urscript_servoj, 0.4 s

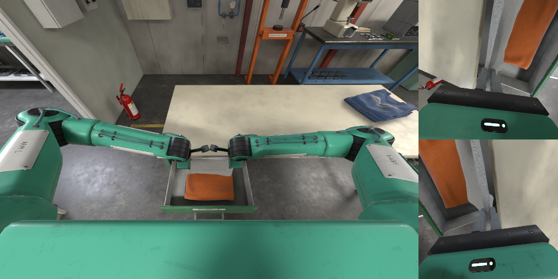R joints 69 37 -96 125 44 -85 2, 476 -106 913, 36 0 -93, 93 0 36, 10. L joints 79 35 -108 125 47 -78 9, 471 103 912, 35 -1 -94, -94 -1 -35, 9. Torso joints 715. Base. Head 0 52. Camera 131 0 1500, 62 0 -79, 0 -100 0
servoj([1.2021, 0.6420, -1.6823, 2.1730, 0.7654, -1.4783, 0.0299]) # right
rq_move(231) # right
servoj([1.3794, 0.6057, -1.8805, 2.1777, 0.8272, -1.3599, 0.1647]) # left
rq_move(233) # left
set_torso([0.715])
set_base([0.000, 0.000, 0.0000])
set_head([-0.0004, 0.9009])

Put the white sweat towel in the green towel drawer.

servoj([1.1334, 0.6376, -1.7701, 2.2073, 0.4083, -1.4986, 0.1415]) # right
rq_move(236) # right
servoj([1.3038, 0.5845, -1.9601, 2.2101, 0.4680, -1.4323, 0.2969]) # left
rq_move(238) # left
set_head([0.0022, 0.9014])
